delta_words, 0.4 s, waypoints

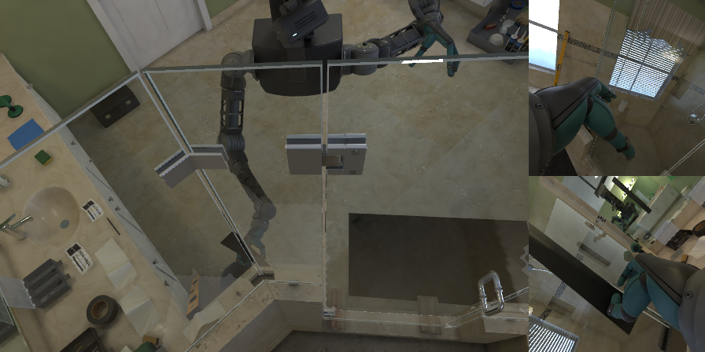R -209 1285 347, 33 1 -95, -95 1 -33, 9, tips 18 30 104, 18 64 107, 6 44 74, -10 40 66. L 395 932 851, -38 56 -74, -82 16 54, 96, tips 15 12 123, 21 -106 124, 4 -106 125, -13 -107 122. Base. Camera 2668, -12 87 47, 99 14 0

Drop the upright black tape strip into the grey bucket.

R right 2 near 3 close 5t500501502i501495501m500500500r500500500 L near 1 tipaway 0 B500500500
